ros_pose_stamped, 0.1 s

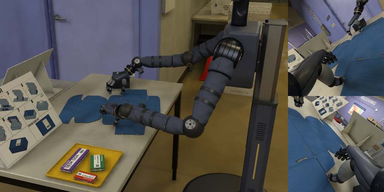R 728 -105 785, 18 19 -97, 68 69 26, 60, tips 15 9 124, 21 85 126, 4 85 125, -12 85 122, -28 87 109. L 607 239 793, 39 -31 -87, -69 53 -50, 60, tips 15 -10 124, 21 -84 125, 4 -85 125, -13 -85 122, -27 -88 109. Base. Camera -48 1661 1572, 30 -87 -39, -95 -32 1
right_pose: {position: {x: 0.7282, y: -0.1053, z: 0.7848}, orientation: {x: 0.376, y: 0.917, z: 0.122, w: 0.049}}
right_gripper: {position: 0.0604}
right_thumb: {thumb_x: 0.0150, thumb_y: 0.0093, thumb_z: 0.1239}
right_index: {index_x: 0.0208, index_y: 0.0847, index_z: 0.1256}
right_middle: {middle_x: 0.0040, middle_y: 0.0846, middle_z: 0.1252}
right_ring: {ring_x: -0.0125, ring_y: 0.0855, ring_z: 0.1215}
right_little: {little_x: -0.0276, little_y: 0.0870, little_z: 0.1093}
left_pose: {position: {x: 0.6070, y: 0.2393, z: 0.7930}, orientation: {x: -0.425, y: 0.867, z: -0.234, w: 0.111}}
left_gripper: {position: 0.0596}
left_thumb: {thumb_x: 0.0149, thumb_y: -0.0098, thumb_z: 0.1241}
left_index: {index_x: 0.0209, index_y: -0.0842, index_z: 0.1254}
left_middle: {middle_x: 0.0040, middle_y: -0.0846, middle_z: 0.1253}
left_ring: {ring_x: -0.0125, ring_y: -0.0853, ring_z: 0.1215}
left_little: {little_x: -0.0271, little_y: -0.0879, little_z: 0.1088}
base: {forward: 0.0000, left: 0.0000, turn_left: 0.000}

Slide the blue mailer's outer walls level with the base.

right_pose: {position: {x: 0.6931, y: -0.1115, z: 0.7860}, orientation: {x: 0.338, y: 0.926, z: 0.157, w: 0.055}}
right_gripper: {position: 0.0609}
right_thumb: {thumb_x: 0.0151, thumb_y: 0.0092, thumb_z: 0.1239}
right_index: {index_x: 0.0208, index_y: 0.0849, index_z: 0.1256}
right_middle: {middle_x: 0.0040, middle_y: 0.0844, middle_z: 0.1253}
right_ring: {ring_x: -0.0125, ring_y: 0.0860, ring_z: 0.1215}
right_little: {little_x: -0.0270, little_y: 0.0870, little_z: 0.1096}
left_pose: {position: {x: 0.5897, y: 0.2338, z: 0.7931}, orientation: {x: -0.380, y: 0.883, z: -0.253, w: 0.110}}
left_gripper: {position: 0.0609}
left_thumb: {thumb_x: 0.0152, thumb_y: -0.0088, thumb_z: 0.1241}
left_index: {index_x: 0.0209, index_y: -0.0844, index_z: 0.1254}
left_middle: {middle_x: 0.0041, middle_y: -0.0845, middle_z: 0.1254}
left_ring: {ring_x: -0.0126, ring_y: -0.0859, ring_z: 0.1214}
left_little: {little_x: -0.0271, little_y: -0.0877, little_z: 0.1088}
